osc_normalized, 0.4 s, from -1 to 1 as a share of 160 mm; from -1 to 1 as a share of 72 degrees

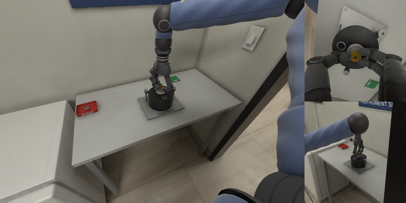R 696 -211 130, 0 0 -100, 89 47 0, 18, tips 0 -22 158, 15 17 159, -15 19 159. Base. Head -13 43. Camera 136 -24 571, 71 -17 -68, -23 -97 0

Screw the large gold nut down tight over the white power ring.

[-0.001, 0.003, -0.005, -0.007, -0.002, -0.393, 0.70, 0.000, -0.064, 0.017, 0.000, 0.046, 0.009, 0.000, 0.057, 0.014, 0.000, 0.000, 0.000, 0.000, 0.000]
